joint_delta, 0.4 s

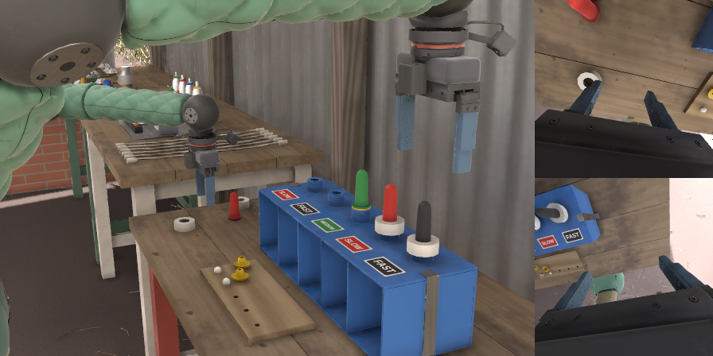R joints -23 132 32 96 128 -88 26, 721 -438 400, 0 0 -100, 0 -100 0, 110. L joints 104 69 -100 121 96 -90 52, 644 364 108, 0 0 -100, 0 -100 0, 72. Torso joints 478. Base. Camera 236 -1101 611, 35 89 -29, 93 -37 -2

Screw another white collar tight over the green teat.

R499500500500500501500500 L478581474520458523441500 T501
